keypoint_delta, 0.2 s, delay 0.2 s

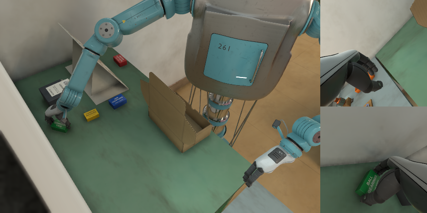R -434 827 633, 0 100 0, -97 0 26, 65, tips 15 7 124, 21 86 125, 4 87 125. L 308 697 327, -22 96 -15, 81 26 52, 28, tips 15 -26 124, 21 -68 125, 4 -69 125. Base. Camera 849, 1 74 67, 100 -2 0

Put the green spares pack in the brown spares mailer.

R500479499484501505513501497t501516499i500490499m500494499 L500500500504501502497499497t500500500i500500500m500499499 B500500500
